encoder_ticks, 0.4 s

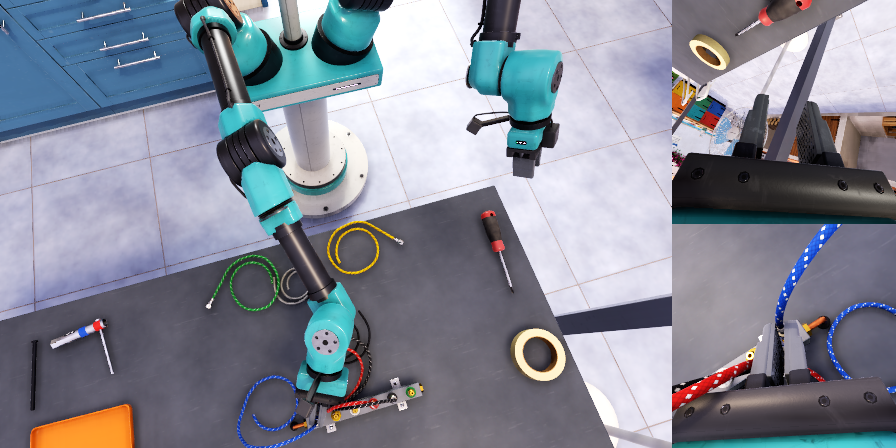R joints -8 80 38 -87 37 -95, 1004 -163 916, 76 -34 -55, -41 -91 0, 6. L joints 3 19 115 -66 25 93, 645 369 1060, 51 13 -85, -63 73 -27, 30. Camera 906 -84 1769, -32 6 -95, 25 97 -2
1962,2954,2480,1057,2472,971,6,2080,2267,3357,1295,2333,3105,30

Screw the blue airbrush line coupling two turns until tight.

1965,2950,2492,1037,2466,989,19,2080,2267,3358,1295,2333,3105,30
